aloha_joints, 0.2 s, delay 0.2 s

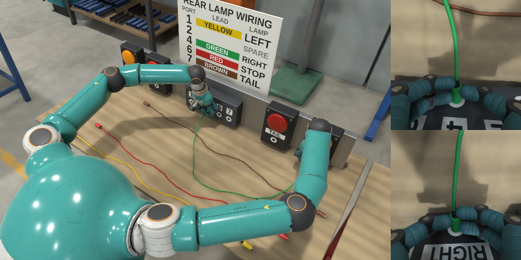R joints 103 79 -68 70 89 -75 -73, 668 -428 47, 33 -1 -94, 1 100 -1, 7, tips 0 -14 130, 12 8 130, -12 12 132. L joints 124 38 -84 64 91 -77 -37, 670 30 46, 27 -5 -96, 4 100 -5, 6, tips 0 13 130, 12 -9 130, -12 -11 132. Torso joints 369. Base. Camera -180 -531 930, 58 42 -69, 59 -81 0
[2.158, 0.656, -1.466, 1.123, 1.588, -1.337, -0.650, 0.05, 0.000, 0.013, 0.130, 0.012, -0.009, 0.130, -0.012, -0.011, 0.132, 1.793, 1.377, -1.186, 1.227, 1.561, -1.303, -1.272, 0.05, 0.000, -0.014, 0.130, 0.012, 0.008, 0.130, -0.012, 0.012, 0.132, 0.369, 0.000, 0.000, 0.000]

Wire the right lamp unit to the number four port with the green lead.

[2.160, 0.672, -1.464, 1.159, 1.578, -1.333, -0.627, 0.00, 0.000, -0.005, 0.117, 0.012, 0.006, 0.121, -0.012, 0.006, 0.121, 1.809, 1.408, -1.223, 1.273, 1.578, -1.278, -1.251, 0.00, 0.000, 0.005, 0.118, 0.012, -0.005, 0.122, -0.012, -0.005, 0.121, 0.369, 0.001, 0.000, 0.000]
